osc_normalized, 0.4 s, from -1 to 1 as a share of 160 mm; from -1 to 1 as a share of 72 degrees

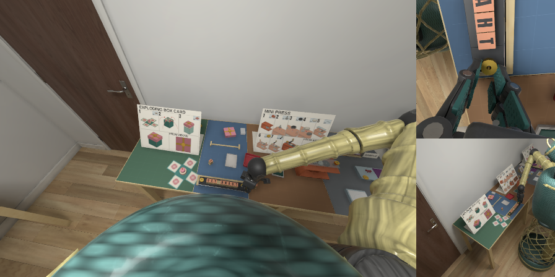R 400 -207 51, 0 0 -100, 87 -49 0, 22. Base. Camera 126 0 820, 62 1 -78, 2 -100 0

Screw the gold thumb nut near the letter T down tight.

[-0.036, 0.042, 0.000, -0.001, -0.002, -0.364, 0.72, 0.000, 0.000, 0.000]
